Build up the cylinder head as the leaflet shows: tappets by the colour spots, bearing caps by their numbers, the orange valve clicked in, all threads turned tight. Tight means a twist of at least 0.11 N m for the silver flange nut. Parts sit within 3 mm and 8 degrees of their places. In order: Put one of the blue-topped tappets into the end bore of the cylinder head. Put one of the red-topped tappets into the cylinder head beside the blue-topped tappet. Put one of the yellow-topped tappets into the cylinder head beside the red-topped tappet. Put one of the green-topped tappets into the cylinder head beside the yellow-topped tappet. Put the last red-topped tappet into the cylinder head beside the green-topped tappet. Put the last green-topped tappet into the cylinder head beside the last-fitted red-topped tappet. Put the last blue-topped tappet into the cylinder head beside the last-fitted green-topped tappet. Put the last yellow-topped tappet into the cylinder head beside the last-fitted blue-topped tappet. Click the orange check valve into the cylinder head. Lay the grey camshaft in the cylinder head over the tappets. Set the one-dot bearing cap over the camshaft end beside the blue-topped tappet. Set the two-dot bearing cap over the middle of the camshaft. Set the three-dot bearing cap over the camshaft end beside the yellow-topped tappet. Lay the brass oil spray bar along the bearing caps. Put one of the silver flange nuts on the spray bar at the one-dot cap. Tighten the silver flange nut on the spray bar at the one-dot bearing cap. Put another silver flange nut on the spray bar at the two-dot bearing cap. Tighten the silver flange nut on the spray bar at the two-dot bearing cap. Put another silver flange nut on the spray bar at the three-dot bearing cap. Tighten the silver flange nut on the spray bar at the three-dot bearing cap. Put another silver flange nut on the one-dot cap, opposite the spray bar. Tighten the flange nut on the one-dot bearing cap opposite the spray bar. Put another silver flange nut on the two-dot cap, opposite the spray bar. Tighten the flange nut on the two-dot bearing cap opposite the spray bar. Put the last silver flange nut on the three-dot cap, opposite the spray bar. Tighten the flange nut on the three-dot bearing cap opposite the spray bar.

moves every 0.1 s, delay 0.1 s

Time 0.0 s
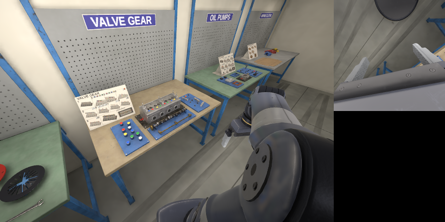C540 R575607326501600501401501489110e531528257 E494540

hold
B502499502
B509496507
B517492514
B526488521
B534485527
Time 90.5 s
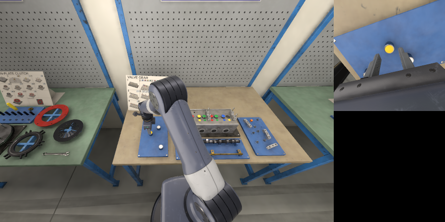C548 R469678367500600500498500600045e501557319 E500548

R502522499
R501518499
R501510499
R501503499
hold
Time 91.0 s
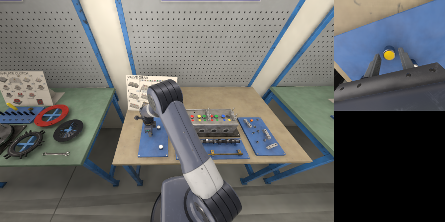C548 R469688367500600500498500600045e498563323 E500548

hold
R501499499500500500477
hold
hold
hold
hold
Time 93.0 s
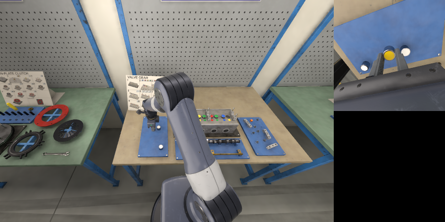C548 R477672368500600500498500600029e505554318 E500548

R545469505
R545469506500499500500
R544469506
R544469506
R545469506
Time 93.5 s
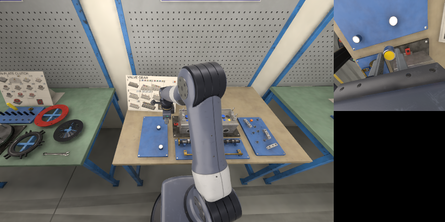C548 R501655372500600500497500600029e520543312 E500548

R545470507
R546475507
R548481507500500500500
R550489507
R552495507
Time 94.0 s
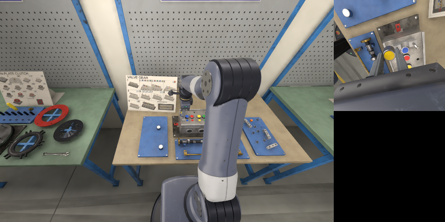C548 R527642376499600500497500600029e533537306 E500548

R553499508
R553500507
R554500507
R553499507
R553499508
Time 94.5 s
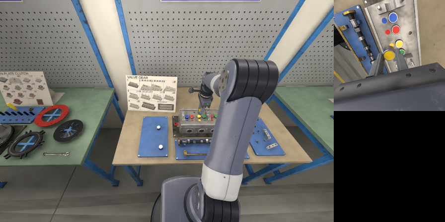C548 R556642381500600500497500600029e545539309 E500548

R552499508
R553500507
R553500507
R553499508
R552500508
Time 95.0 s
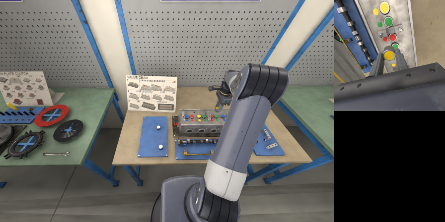C548 R586642386500600500497500600029e558545314 E500548

R551503507
R549508506
R534523504
R516537502
R505536500
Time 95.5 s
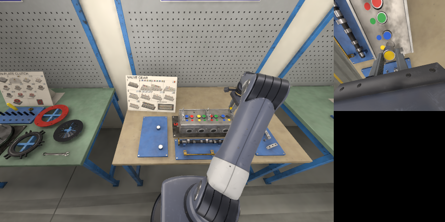C548 R609649389500600499498501600029e571556320 E500548

R501526499
R499513499
R499503499
hold
hold
hold
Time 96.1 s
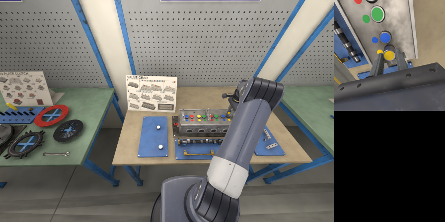C548 R610659389500600500498500600029e574561324 E500548

hold
hold
R499498499
hold
R499499499
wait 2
R500500499
R501502499
R501504499
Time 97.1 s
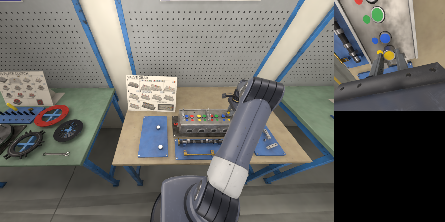C548 R610659389500600500498500600029e574561324 E500548

R501505499
R501505498
R502504498
R501504499
R500505499
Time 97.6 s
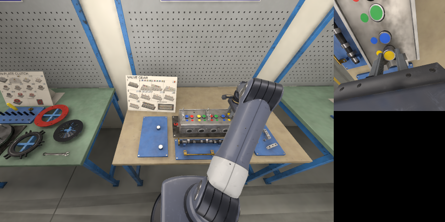C548 R611662389500600500497500600029e574562325 E500548

R500504499
R500504499
R500504499
R499505499
R499505499
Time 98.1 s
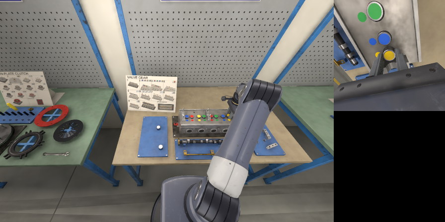C548 R611665389500600500498500600029e575564325 E500548

R500505499
R500503499
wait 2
R500501499
R500500499500500501513
hold
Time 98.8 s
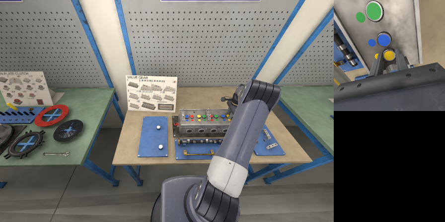C548 R611666390500600500497500600029e575565326 E500548

R500499499
hold
R500497499
R500489499
R500479499
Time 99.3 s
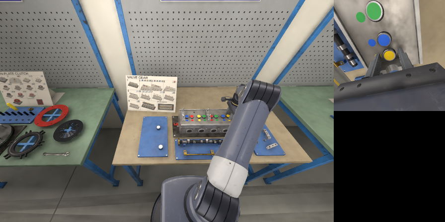C548 R611666389499600500497500600042e575565326 E500548

R499468497500499500500
R497461494500496500500
R494466488500491500500
R491476482500486500500
R490483479500485500500
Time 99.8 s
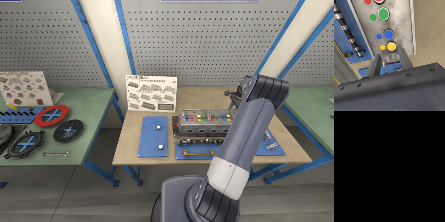C548 R609650387500600500490500600042e572556320 E500548

R491487481500486500500
R493490485500489500500
R495493490500493500500
R497497495500496500500
R499499498
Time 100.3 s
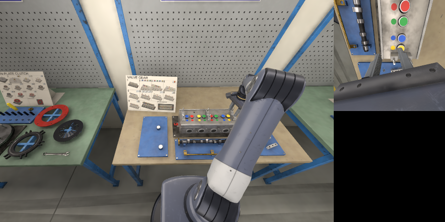C548 R605644378500600500468500595042e568547313 E500548

hold
hold
B500497500
B500488500
B500476500
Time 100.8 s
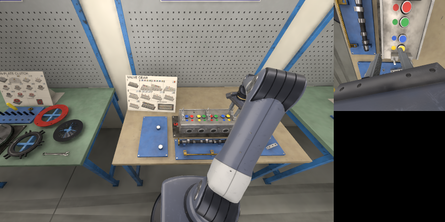C548 R605643378500600500467500594042e568547312 E500548

B501464500
B501454500
B501446500
B500440500
B500438500
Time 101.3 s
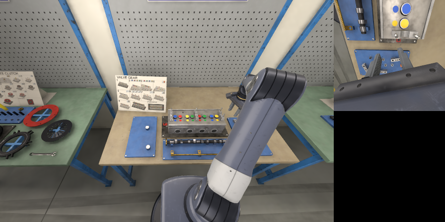C548 R605644378500600500467500594042e565547312 E500548

B501439500
B501442500
B501447499
B500455499
B500466500
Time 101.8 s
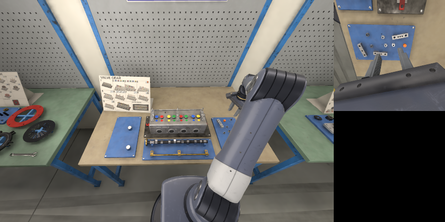C548 R605644378500600500467500594042e565547312 E500548

B500478500
hold
hold
hold
hold
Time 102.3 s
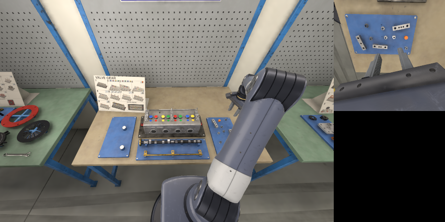C548 R605644378500600500467500594042e568547312 E500548

hold
hold
hold
R500506502500497500500
R500513506500493500497
R500520511500488500500
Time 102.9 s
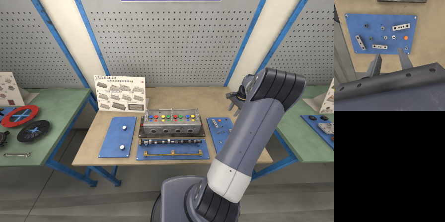C548 R605645379500600500465500594042e568548313 E500548

R500525514501485500500
R501528515501484500500
R501529515500484500497
R500529515500484500500
R500529515501484500500
